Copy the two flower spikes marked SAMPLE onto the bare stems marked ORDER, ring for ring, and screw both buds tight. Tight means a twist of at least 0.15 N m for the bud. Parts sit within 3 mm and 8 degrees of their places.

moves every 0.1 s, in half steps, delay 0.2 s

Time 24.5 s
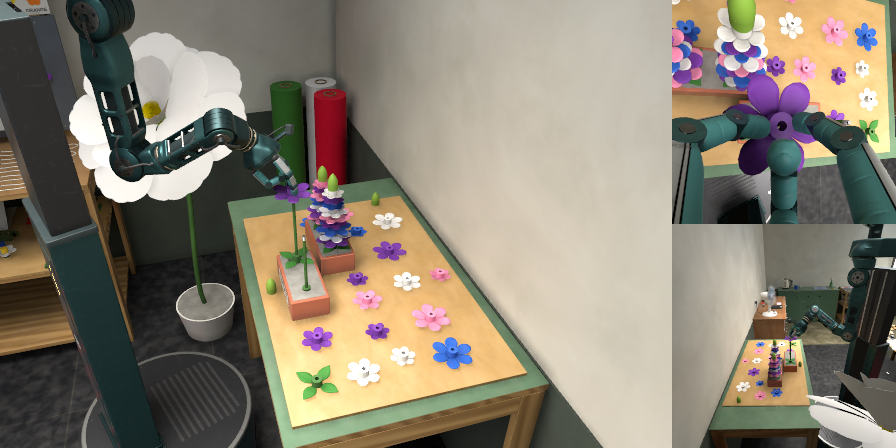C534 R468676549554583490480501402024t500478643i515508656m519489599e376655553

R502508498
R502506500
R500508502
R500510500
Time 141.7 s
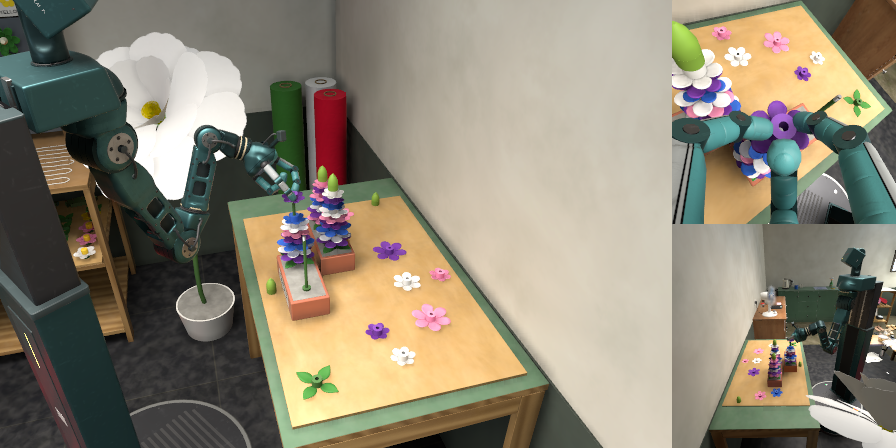C534 R469681550565564459437515424023t500480642i516509656m519489599e400700528

hold
hold
hold
R500498500
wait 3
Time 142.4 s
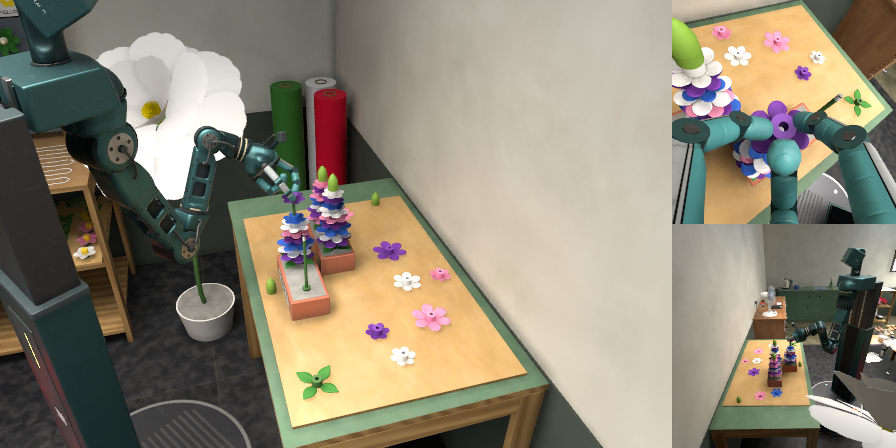C534 R469681550565564459437515424023t500480642i516509656m519489599e400700528

R500504498
R500510498
R498526500498500500500
R500540502496500499500
R500548502496500499500
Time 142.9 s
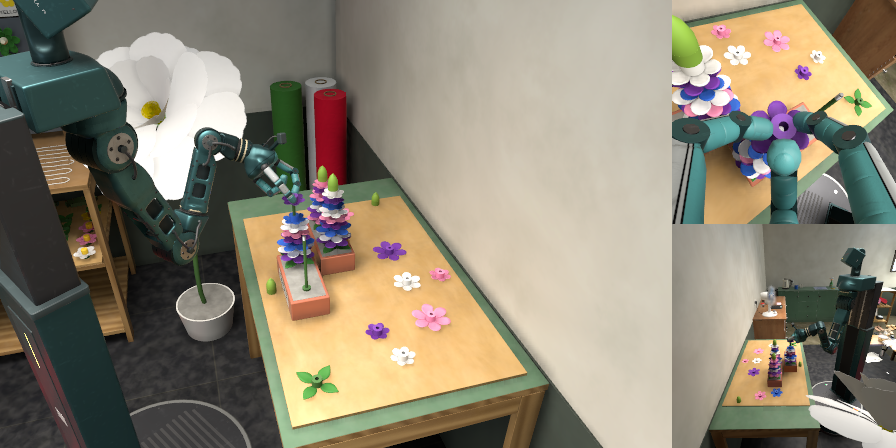C534 R469682549565564459437514424023t500480642i516509656m519489599e399700527

R500544502496500501500
R500526500
R500510500
hold
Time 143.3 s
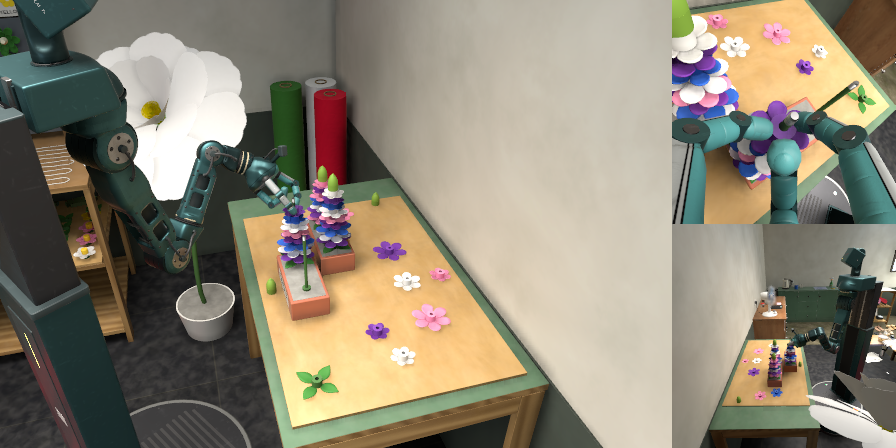C534 R469691550564563457437512423023t500480642i516509656m519489599e395703521

hold
Rt500497502i504502500
Rt500496502
Rt500495502i504502500
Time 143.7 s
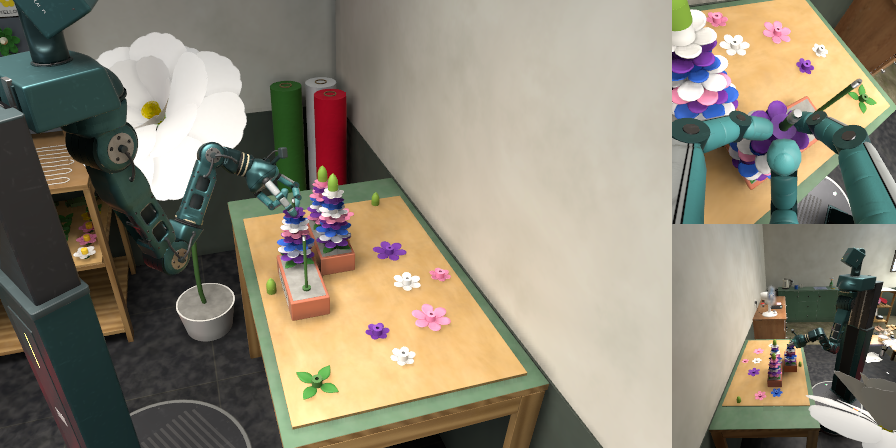C534 R469692550565563457437512423023t500480643i516509656m519489599e395703521

Rt500498501i504502500
Rt500501500i504502499
Ri504502499
Rt500502500i504502499
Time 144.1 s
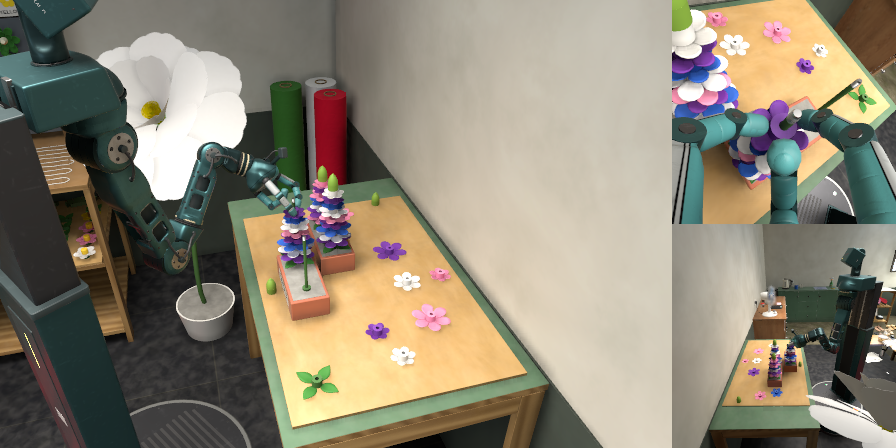C534 R469692550565563457437512423029t500476645i520512656m519489599e395703521

Ri504502499
Ri504502499
hold
Ri501500498
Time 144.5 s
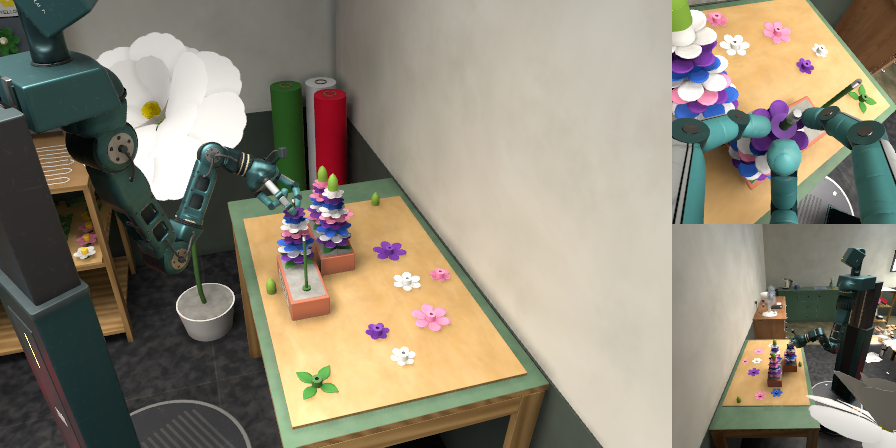C534 R469692550565563457437512423031t500478644i524514654m519489599e395703521

hold
R498496500
R487482501
R478462499
R484438480500502500500
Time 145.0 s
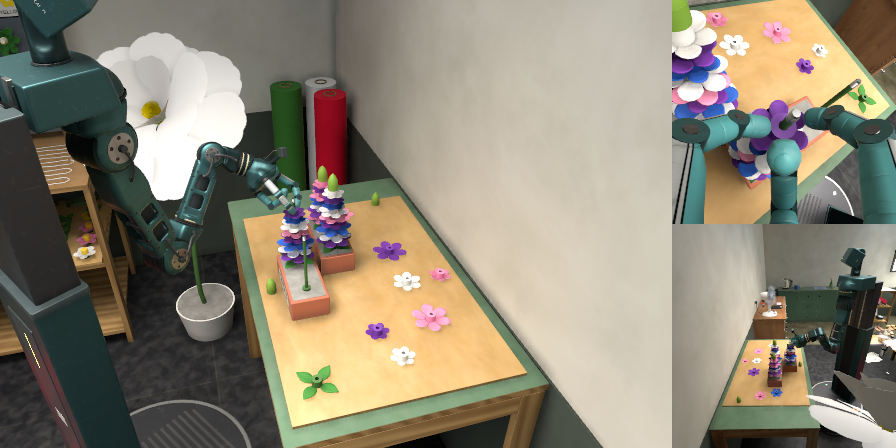C534 R469691550564563457437512423032t500478645i525515652m519489599e395703521

R501426455502504502500
R537436432502508502500
R570460417502510500500
R590488410500512500500
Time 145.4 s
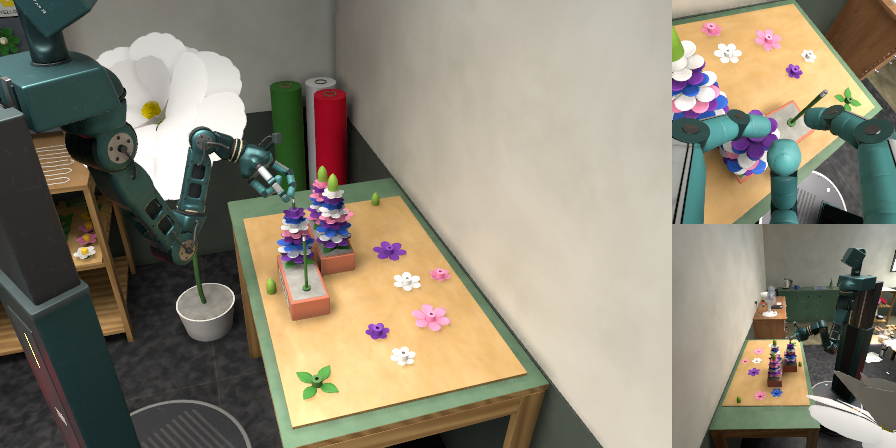C534 R466680546564563456436512424032t500478645i525515652m519489599e398701526

R594508413500512500500
R593528417498510500500
R592540421
R591550425500500500500
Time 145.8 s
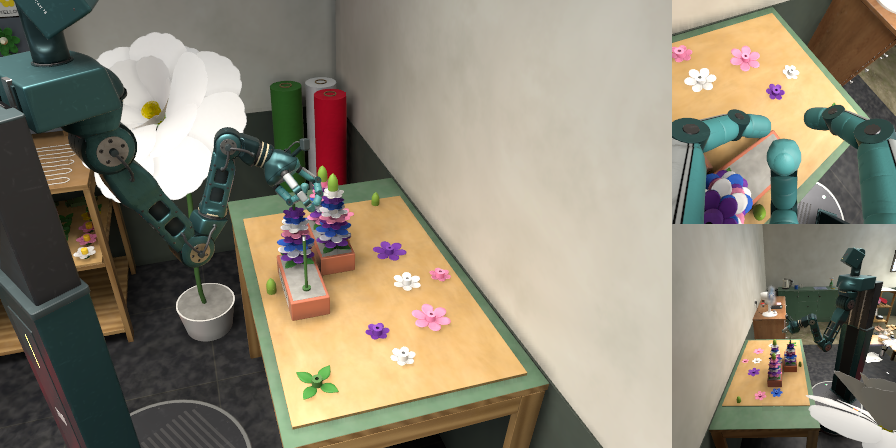C534 R485677526559564451429512430032t500478645i525515652m519489599e410698523

R589556426502496502500
R587562426502494502500
R584568428502492502500
R580572429504490503500
